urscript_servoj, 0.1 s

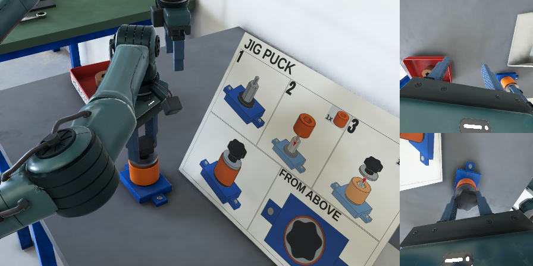R joints 111 -3 -93 75 -69 91 -62, 419 99 941, 0 0 -100, -65 -76 0, 41. L joints 126 50 -112 79 -70 100 -147, 500 341 1000, 0 0 -100, 12 -99 0, 74. Torso joints 251. Base. Camera 416 -657 1520, 11 80 -59, 99 -13 2
servoj([1.9341, -0.0605, -1.6276, 1.3041, -1.1961, 1.5909, -1.0812]) # right
rq_move(159) # right
servoj([2.1956, 0.8709, -1.9539, 1.3728, -1.2133, 1.7533, -2.5610]) # left
rq_move(83) # left
set_torso([0.251])
set_base([0.000, 0.000, 0.0000])

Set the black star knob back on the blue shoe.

servoj([1.9622, -0.0590, -1.6728, 1.3092, -1.1583, 1.5536, -0.5855]) # right
rq_move(182) # right
servoj([2.1950, 0.8691, -1.9540, 1.3702, -1.2130, 1.7536, -2.5620]) # left
set_base([0.000, 0.000, -0.0001])
